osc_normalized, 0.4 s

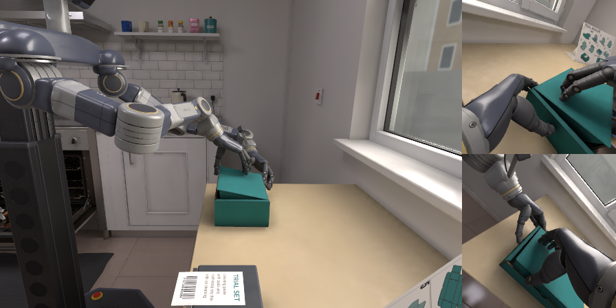R 544 39 928, 0 0 -100, 97 25 0, 85, tips 14 -3 125, 21 96 126, 4 98 125, -13 93 122, -27 93 108. L 620 77 878, -35 -74 -58, -90 43 0, 94, tips 17 8 123, 21 -96 127, 4 -106 125, -12 -107 121, -28 -105 102. Base. Camera 569 -863 1231, -3 96 -26, 100 3 1

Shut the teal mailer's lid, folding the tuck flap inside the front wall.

[-0.026, -0.002, -0.057, -0.015, 0.075, -0.002, -0.84, 0.003, 0.000, -0.005, 0.000, 0.010, -0.004, 0.001, 0.009, -0.007, 0.000, 0.011, 0.000, 0.000, 0.008, -0.007, 0.001, 0.002, -0.001, 0.000, 0.000, 0.000, -0.92, 0.000, 0.000, 0.000, -0.006, -0.014, -0.003, 0.000, 0.000, 0.000, 0.000, 0.000, 0.000, 0.000, 0.000, 0.000, 0.000, 0.000, 0.000]
